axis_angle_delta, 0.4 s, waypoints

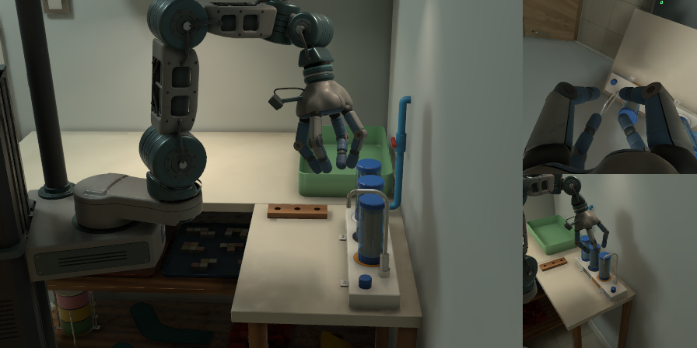R 512 -180 277, 8 -39 -92, 63 73 -26, 51, tips 0 -35 158, 35 0 157, 0 35 158, -35 0 158. Base. Camera 150 -1413 812, 16 90 -40, 98 -18 -3

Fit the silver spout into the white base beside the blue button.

position: -3.2 1.1 1.1; rotation: -0.06 0.01 1.00 11.5; gripper: 6.0; thumb: 0.0 -0.4 0.0; index: 0.5 0.0 0.0; middle: 0.0 0.5 0.0; ring: -0.5 0.0 0.0
base: 0.0 0.0 0.0
